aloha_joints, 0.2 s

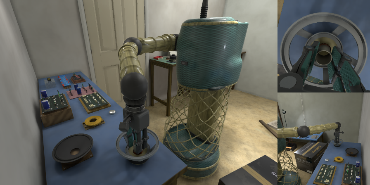R joints 93 -11 79 53 100 83 -126, 815 328 63, 0 0 -100, 17 -98 0, 32. Torso joints 599. Camera 1029 689 463, -49 -77 -42, -84 55 -4
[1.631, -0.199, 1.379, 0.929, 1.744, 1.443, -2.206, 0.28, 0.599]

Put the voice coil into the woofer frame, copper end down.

[1.623, -0.200, 1.375, 0.927, 1.740, 1.437, -2.206, 0.26, 0.599]
